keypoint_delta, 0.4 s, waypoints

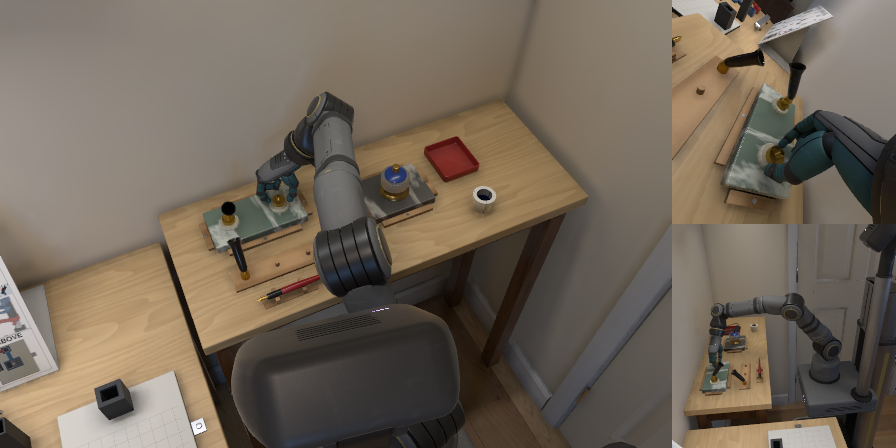R -124 899 736, 2 100 2, -100 2 -6, 16, tips 12 19 105, 13 60 105, 6 37 61. Base. Camera 941, -1 80 60, 100 2 0

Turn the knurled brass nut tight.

R503502501486500512506499480t500500500i500499500m500500502 B500500500
